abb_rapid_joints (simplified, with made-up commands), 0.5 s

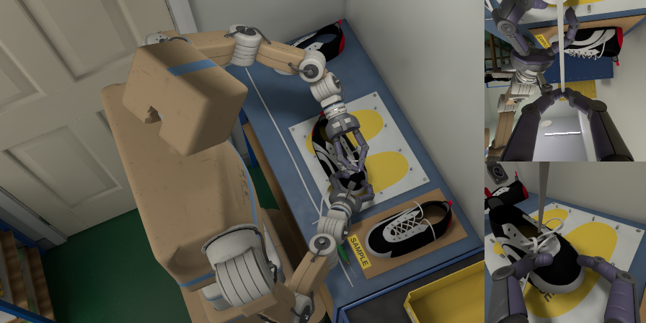R joints 8 11 -45 77 -7 -11 111, 422 -7 44, 63 63 -46, 65 -75 -12, 34, tips 0 -26 130, 0 25 131. L joints 49 20 -70 63 -41 29 -65, 414 -25 170, -2 -95 -32, 100 -4 5, 0, tips 0 3 147, 0 -8 148. Torso joints 621. Base. Camera 51 -580 1660, 5 43 -90, 92 -37 -12
T_ROB_R: MoveAbsJ [8.0,11.4,-44.5,76.9,-6.9,-10.8,111.0], v10, fine, tool0;
T_ROB_R: g_MoveTo 33.9;
T_ROB_R: Set_thumb [0.0,-25.8,130.0];
T_ROB_R: Set_index [0.0,24.7,130.9];
T_ROB_L: MoveAbsJ [49.3,19.6,-69.7,62.9,-40.6,29.3,-65.3], v10, fine, tool0;
T_ROB_L: g_MoveTo 0.0;
T_ROB_L: Set_thumb [0.0,3.0,147.0];
T_ROB_L: Set_index [0.0,-8.4,147.6];
Set_torso [621.1];
Set_base [0.0,0.0,0.0];

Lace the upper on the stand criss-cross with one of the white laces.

T_ROB_R: MoveAbsJ [8.1,11.2,-44.6,76.2,-6.8,-10.4,110.8], v10, fine, tool0;
T_ROB_R: g_MoveTo 34.4;
T_ROB_R: Set_thumb [0.0,-25.6,130.0];
T_ROB_R: Set_index [0.0,24.8,130.8];
T_ROB_L: MoveAbsJ [49.6,17.9,-66.7,66.8,-41.4,24.9,-59.2], v80, fine, tool0;
T_ROB_L: g_MoveTo 0.4;
T_ROB_L: Set_thumb [0.0,-9.3,140.8];
T_ROB_L: Set_index [0.0,10.5,138.8];
Set_base [0.1,0.0,0.0];
